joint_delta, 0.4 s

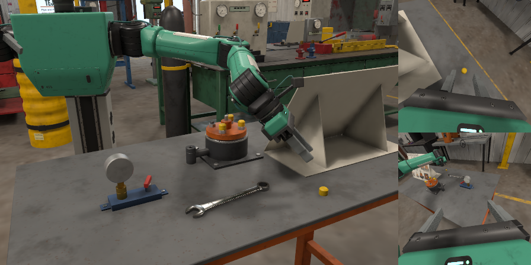R joints 68 48 -39 141 -103 73 34, 445 -81 336, 47 70 -53, 82 -58 -4, 110. L joints 77 62 -81 71 -139 77 84, 699 691 105, 26 64 -72, 93 -37 0, 42. Torso joints 654. Base. Camera 1394 374 426, -94 8 -35, 9 100 -2

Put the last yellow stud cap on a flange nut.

R500500500501500500501500 L488451495400477473516500
